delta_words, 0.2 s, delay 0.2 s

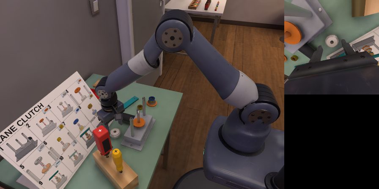R -145 676 592, 2 100 0, -68 1 -73, 65. Base. Camera 1533, -2 64 77, 100 3 0

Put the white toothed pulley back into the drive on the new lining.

R down 31
